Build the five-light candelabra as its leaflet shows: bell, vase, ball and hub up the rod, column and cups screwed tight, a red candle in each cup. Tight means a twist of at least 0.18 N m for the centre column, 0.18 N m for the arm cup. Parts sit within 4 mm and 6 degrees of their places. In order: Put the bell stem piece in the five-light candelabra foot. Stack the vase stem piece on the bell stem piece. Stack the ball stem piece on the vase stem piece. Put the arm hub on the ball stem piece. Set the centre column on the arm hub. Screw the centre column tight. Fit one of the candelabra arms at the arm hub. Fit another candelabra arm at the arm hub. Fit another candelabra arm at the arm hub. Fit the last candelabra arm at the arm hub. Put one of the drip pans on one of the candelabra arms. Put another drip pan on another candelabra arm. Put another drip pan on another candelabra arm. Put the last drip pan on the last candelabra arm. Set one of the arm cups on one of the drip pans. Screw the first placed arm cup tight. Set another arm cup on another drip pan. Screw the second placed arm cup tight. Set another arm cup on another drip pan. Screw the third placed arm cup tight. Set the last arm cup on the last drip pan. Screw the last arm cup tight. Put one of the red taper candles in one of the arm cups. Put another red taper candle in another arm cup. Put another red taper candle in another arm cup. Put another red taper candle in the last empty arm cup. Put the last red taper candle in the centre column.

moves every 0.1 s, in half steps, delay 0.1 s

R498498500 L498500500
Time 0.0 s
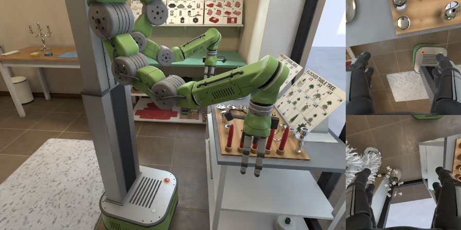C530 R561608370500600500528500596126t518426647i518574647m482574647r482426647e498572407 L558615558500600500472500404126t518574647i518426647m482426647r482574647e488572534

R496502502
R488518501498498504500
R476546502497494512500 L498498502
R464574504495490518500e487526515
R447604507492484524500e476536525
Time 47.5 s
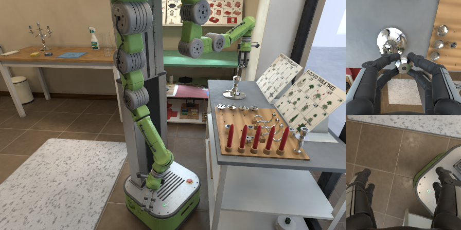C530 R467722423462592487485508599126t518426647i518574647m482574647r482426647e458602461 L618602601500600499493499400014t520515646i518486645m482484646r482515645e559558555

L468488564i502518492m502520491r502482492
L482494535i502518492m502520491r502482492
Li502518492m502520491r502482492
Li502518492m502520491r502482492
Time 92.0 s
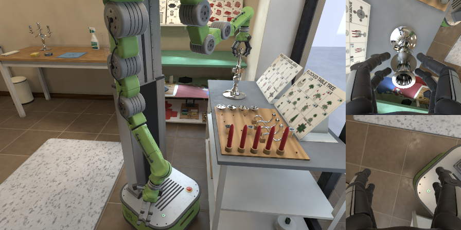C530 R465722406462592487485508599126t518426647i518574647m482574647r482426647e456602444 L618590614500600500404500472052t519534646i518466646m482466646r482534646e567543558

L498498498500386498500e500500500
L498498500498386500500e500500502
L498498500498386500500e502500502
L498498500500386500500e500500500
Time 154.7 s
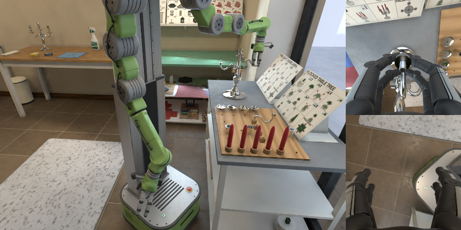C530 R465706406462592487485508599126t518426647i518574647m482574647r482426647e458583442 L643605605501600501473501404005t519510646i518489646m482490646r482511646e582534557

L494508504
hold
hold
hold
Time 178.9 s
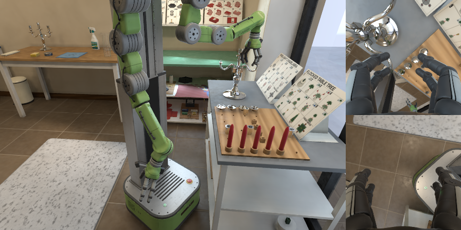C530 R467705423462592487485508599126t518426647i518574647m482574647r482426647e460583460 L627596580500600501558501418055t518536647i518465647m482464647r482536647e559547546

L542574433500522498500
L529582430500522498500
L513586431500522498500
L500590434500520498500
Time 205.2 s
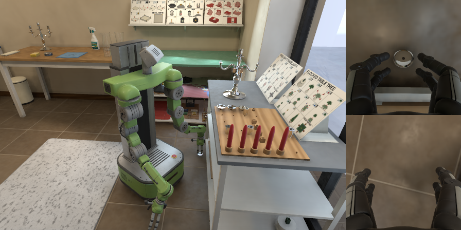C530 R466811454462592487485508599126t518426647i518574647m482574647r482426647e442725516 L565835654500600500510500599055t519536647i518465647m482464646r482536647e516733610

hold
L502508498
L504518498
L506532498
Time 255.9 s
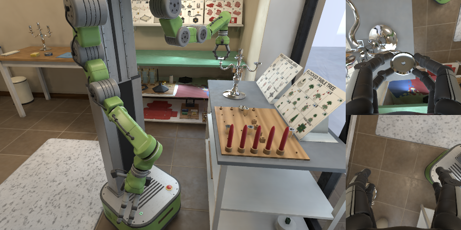C530 R458670374463592487485508599126t518426647i518574647m482574647r482426647e434584436 L586597622502600500403502524039t518528647i518473646m482473646r482527646e535549565

L500504500
L498510500
L498516500
L498512498
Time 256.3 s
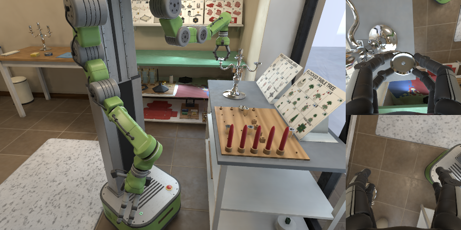C530 R458670374463592487485508599126t518426647i518574647m482574647r482426647e434584436 L587599622502600500403502524039t518528647i518473646m482473646r482527646e535549565

hold
hold
L496498500
hold
hold
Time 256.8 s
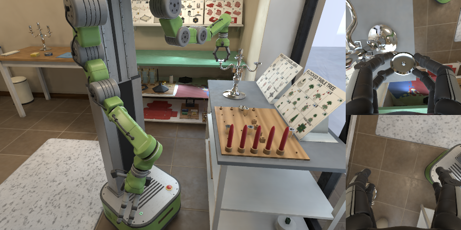C530 R458670374463592487485508599126t518426647i518574647m482574647r482426647e434584436 L587601621502600500403502524039t518528647i518473646m482473646r482527646e535550565

hold
L498500500
hold
L498498500
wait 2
L498508498
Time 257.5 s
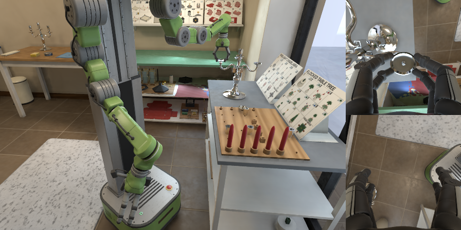C530 R458670374463592487485508599126t518426647i518574647m482574647r482426647e434584436 L587601622502600500403502524039t518528647i518473646m482473646r482527646e535550565

L498516498t500494498i501506499m501506499r501494499
Lt500498500i500502500m500502500r500498500
L496504500t500501500i500499500m500499500r500501500
Lt500502500i500499500m500499500r500501500
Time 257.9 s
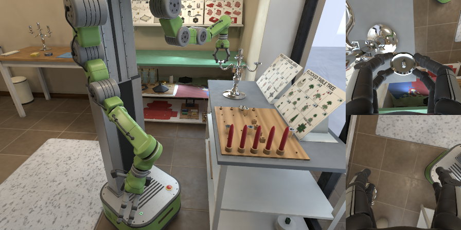C530 R458670374463592487485508599126t518426647i518574647m482574647r482426647e434584436 L587603622502600500403502524040t518528646i518472646m482472646r482528646e535551565

Lt500502500i500498500m500498500r500502500
Lt500503500i500498500m500498500r500502500
Lt500505500i500495500m500495500r500505500
L498496500
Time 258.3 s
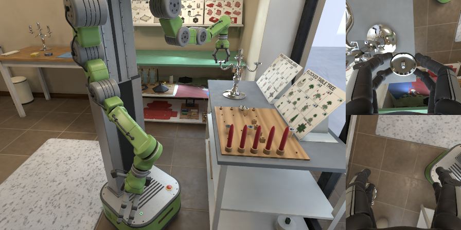C530 R458670374462592487485508599126t518426647i518574647m482574647r482426647e434584436 L587603622502600500403502524044t518530647i518470646m482470646r482530646e535551565

hold
hold
Li500499500
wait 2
L498472498
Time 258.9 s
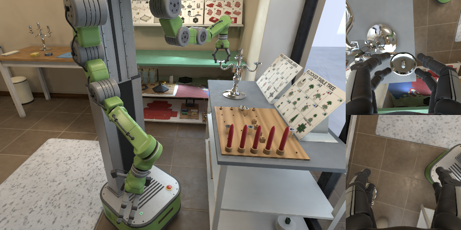C530 R458670374463592487485508599126t518426647i518574647m482574647r482426647e434584436 L587603622502600500403502524053t518535647i518466646m482466646r482534646e535551565

L496446494t500501500i500498500m500498500r500502500
L494428474
L491430449
L491444421t500501500
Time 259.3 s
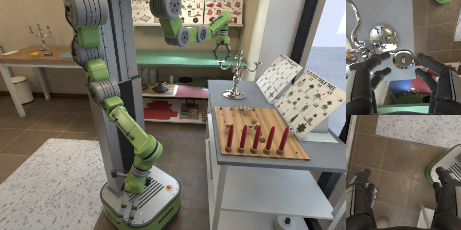C530 R458670374462592487485508599126t518426647i518574647m482574647r482426647e434584436 L587594620502600500403502524054t518535647i518465646m482465646r482535646e535548563

L493468399
L497500388
L503526388
L509550396
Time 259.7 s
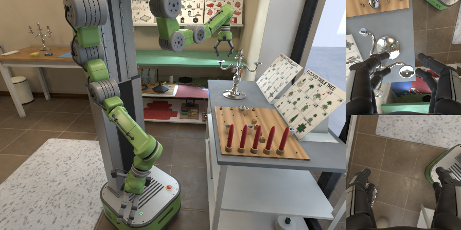C530 R458670374462592487485508599126t518426647i518574647m482574647r482426647e434584436 L586587601503600501403502524056t518536647i518464646m482464646r482535646e530548551

L514564405
L518576413498500502500
L521580417
L529582424498500502500
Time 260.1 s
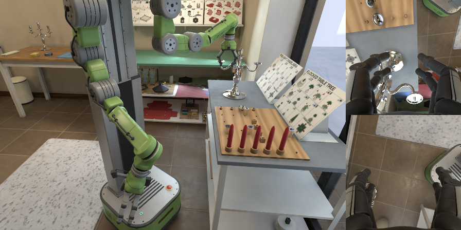C530 R458670374462592487485508599126t518426647i518574647m482574647r482426647e434584436 L589600581502600501403502524056t518536647i518464646m482464646r482535646e526556539

L535584430
L540586438
L542590443
L545592449
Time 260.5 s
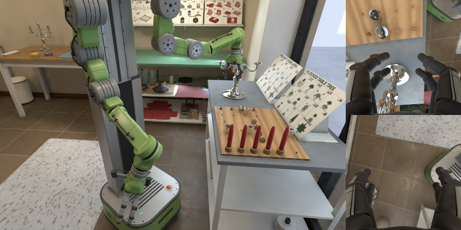C530 R458670374463592487485508599126t518426647i518574647m482574647r482426647e434584436 L596618566500600500403500524056t518536647i518464646m482464646r482535646e527564533

L549592451500500498500
L551590453
L551586457502500498500
L544576465
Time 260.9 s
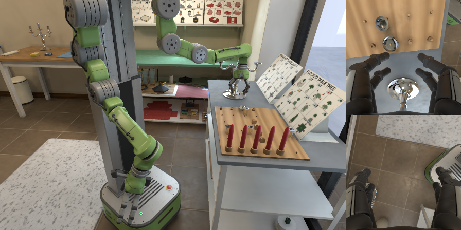C530 R458670374463592487485508599126t518426647i518574647m482574647r482426647e434584436 L607637555499600500403499524056t518536647i518464646m482464646r482536646e534569531

L536558472
L519532483
hold
hold
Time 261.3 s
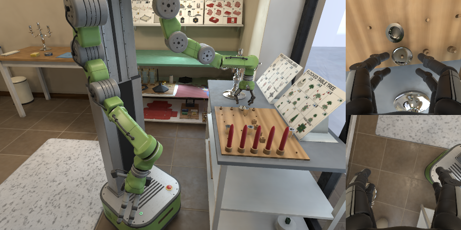C530 R458670374462592487485508599126t518426647i518574647m482574647r482426647e434584436 L614650549499600501403499524056t518536647i518464646m482464646r482536646e542569530

hold
hold
hold
L500498500
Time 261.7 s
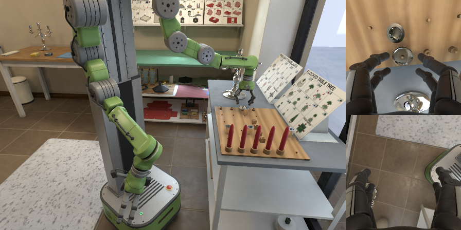C530 R458670374463592487485508599126t518426647i518574647m482574647r482426647e434584436 L614650549500600501403500524056t518536647i518464646m482464646r482536646e542569530

L500498500
hold
hold
L498510500
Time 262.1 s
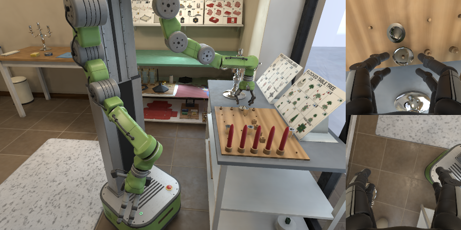C530 R458670374462592487485508599126t518426647i518574647m482574647r482426647e434584436 L615650549500600501403500524056t518536647i518464646m482464646r482536646e542569530

L498524500
L498540500498500500500
L498544500
L498528500
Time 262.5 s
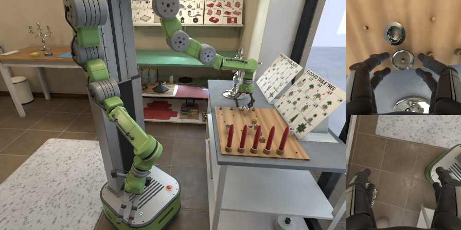C530 R458670374463592487485508599126t518426647i518574647m482574647r482426647e434584436 L615657549500600500403500524056t518536647i518464646m482464646r482536646e544569530

L496510500
hold
Lt500497500i500503500m500502500r500498500
L498496500t500492500i500508500m500508500r500492500
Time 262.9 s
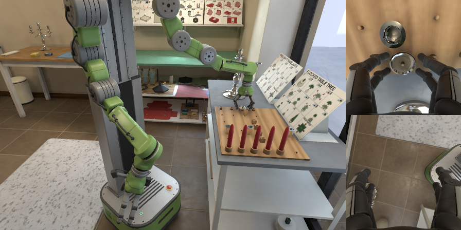C530 R458670374463592487485508599126t518426647i518574647m482574647r482426647e434584436 L614660549500600500403500524056t518536647i518464646m482464646r482536646e544570531

Lt500488500i500512500m500512500r500488500
Lt500495500i500504500m500504500r500496500
Lt500496499i500506499m500505499r500495499
Lt500494498i500509498m500509498r500492498
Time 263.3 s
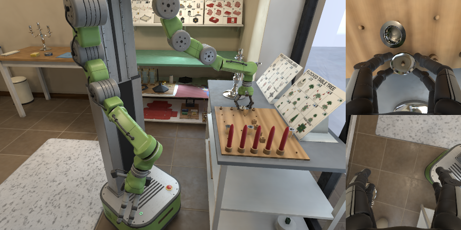C530 R458670374462592487485508599126t518426647i518574647m482574647r482426647e434584436 L614659549500600500403500524041t519528647i518472646m482471646r482528646e544570531

Lr500491498
hold
Li500508498
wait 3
L498474500
L498448500
L498420504
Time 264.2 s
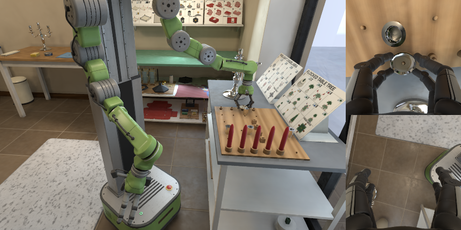C530 R458670374462592487485508599126t518426647i518574647m482574647r482426647e434584436 L615656549500600500403500524039t519528646i518473646m482472646r482527646e544570530

L498404506
L499392510
L499388512500502502500
L499386516
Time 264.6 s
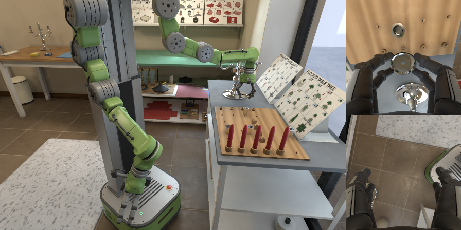C530 R458670374462592487485508599126t518426647i518574647m482574647r482426647e434584436 L615637551501600500403501524039t519528646i518473646m482472646r482527646e540566530

L499388520
L496390530
L494394538500502502500e511458519
L491396550
